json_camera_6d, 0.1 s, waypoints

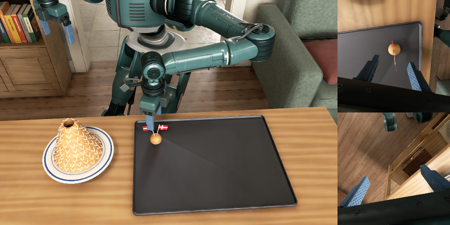R -394 -276 1046, 0 69 72, 86 37 -36, 110. L -46 20 935, -1 70 72, 29 -68 67, 62. Base. Camera 802, 0 -69 -72
{"right": {"position": [-0.394, -0.276, 1.046], "rotation": [0.517, -0.617, 0.593, 0.856, 0.372, -0.359], "gripper": 0.110}, "left": {"position": [-0.046, 0.020, 0.935], "rotation": [-0.956, -0.217, 0.198, 0.293, -0.684, 0.668], "gripper": 0.062}, "base": [0.000, 0.000, 0.000]}

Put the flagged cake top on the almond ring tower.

{"right": {"position": [-0.394, -0.276, 1.046], "rotation": [0.517, -0.617, 0.593, 0.856, 0.373, -0.359], "gripper": 0.110}, "left": {"position": [-0.044, 0.025, 0.942], "rotation": [-0.962, -0.201, 0.184, 0.272, -0.686, 0.675], "gripper": 0.062}, "base": [0.000, 0.000, 0.000]}
